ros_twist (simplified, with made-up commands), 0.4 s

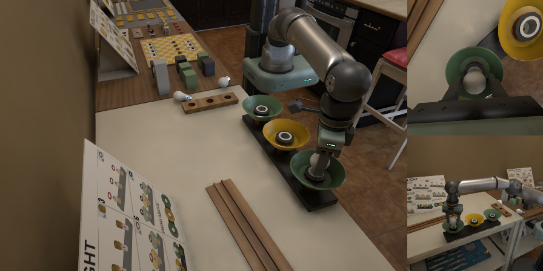R 701 -262 935, 0 0 -100, -79 61 0, 54. Base. Camera 1055 -657 1424, -73 21 -65, 30 95 -3

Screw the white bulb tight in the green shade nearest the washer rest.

twist: {linear: {x: 0.001, y: -0.004, z: 0.002}, angular: {x: 0.00, y: 0.00, z: 1.88}}
gripper: {position: 0.054}
cmd_vel: {linear: {x: 0.000, y: 0.000}, angular: {z: 0.000}}
